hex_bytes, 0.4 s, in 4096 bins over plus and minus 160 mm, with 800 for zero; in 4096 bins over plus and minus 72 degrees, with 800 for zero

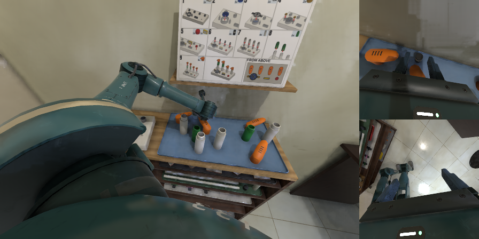R 427 273 -194, 0 100 0, 65 0 -76, 110. L 125 438 565, 6 64 77, 100 0 -8, 45. Base. Head 49 41. Camera 530, 0 66 75, 100 0 0

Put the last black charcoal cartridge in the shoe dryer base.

80080080080080080000077E8128BB77271F88F962800800800800800
